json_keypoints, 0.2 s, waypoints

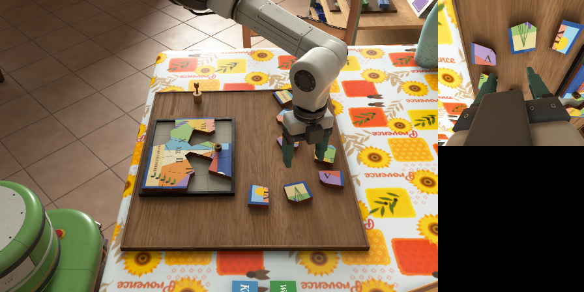R 870 -61 61, 0 0 -100, -96 -27 1, 67. Base. Camera 730 -780 759, -5 74 -68, 100 3 -4
{"arm": {"points": [870.9, -60.8, 181.4, 912.2, -49.3, 61.1, 828.4, -73.0, 61.6]}, "base": [0.0, 0.0, 0.000]}

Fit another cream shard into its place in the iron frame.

{"arm": {"points": [911.9, -73.5, 179.0, 955.0, -68.8, 58.9, 868.5, -78.2, 59.0]}}
